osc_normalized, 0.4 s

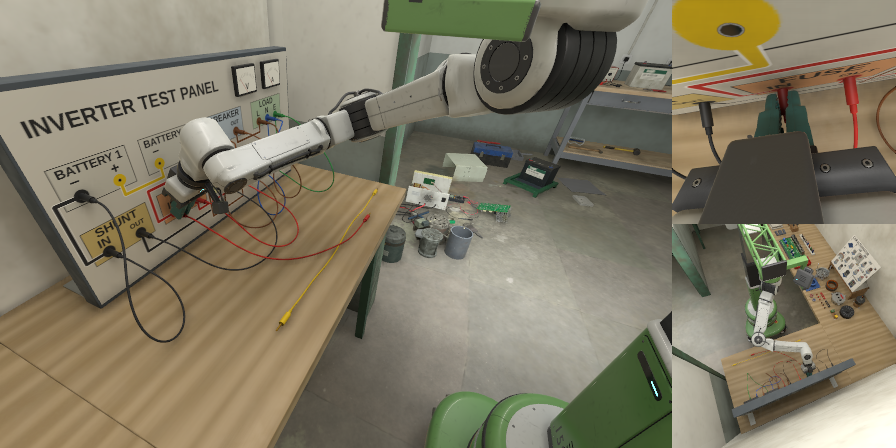R 945 69 123, 57 -1 -82, 0 -100 1, 10. Base. Camera 388 475 518, 31 -76 -57, -91 -41 5

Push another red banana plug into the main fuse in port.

[0.000, -0.001, 0.003, -0.002, 0.009, -0.001, 0.49, 0.000, 0.000, 0.000]
